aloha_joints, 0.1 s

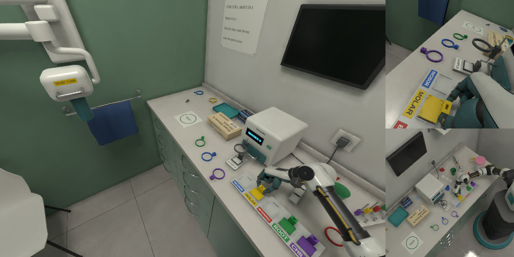R joints 2 44 105 73 -71 -14, 419 -319 47, -15 28 -95, 87 49 1, 9, tips 16 31 125, 16 65 126, 6 45 62, -10 43 56, -22 42 51. Torso joints 456. Base. Camera 76 -8 669, 77 -2 -64, -3 -100 0
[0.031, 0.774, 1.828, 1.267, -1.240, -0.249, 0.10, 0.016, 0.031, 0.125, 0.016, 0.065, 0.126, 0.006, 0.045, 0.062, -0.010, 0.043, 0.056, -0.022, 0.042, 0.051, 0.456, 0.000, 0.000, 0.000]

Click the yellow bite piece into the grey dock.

[0.036, 0.768, 1.816, 1.264, -1.242, -0.260, 0.00, 0.017, 0.043, 0.121, 0.017, 0.053, 0.122, 0.006, 0.045, 0.062, -0.010, 0.044, 0.055, -0.021, 0.041, 0.051, 0.456, 0.000, 0.000, 0.000]
